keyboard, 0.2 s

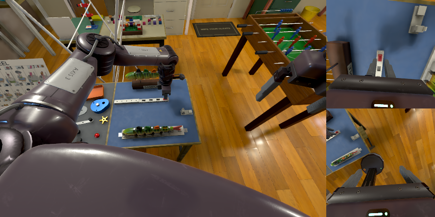R 308 269 180, 0 100 0, 95 0 -30, 110. L 13 640 476, 0 100 -1, 7 -1 -100, 22. Base. Head 18 59. Camera 1498, 0 86 51, 100 0 0

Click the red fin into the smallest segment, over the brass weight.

L> f1
